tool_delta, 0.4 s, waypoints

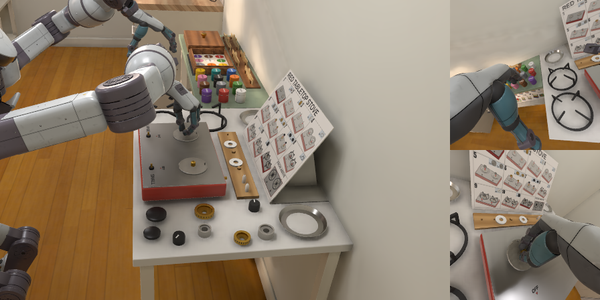R -79 752 1312, -1 100 2, 83 2 -56, 3, tips 21 46 153, 34 70 154, 9 69 154. L -229 599 1595, 1 100 1, -86 1 -50, 119, tips 22 29 142, 30 -145 144, 6 -145 145. Base. Camera 843, 4 53 84, 100 -8 0

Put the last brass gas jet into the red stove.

R502504500496501611497t500510497i499494498m500496498 L500500500500500500500t500501500i500500499m500500500 B500500500
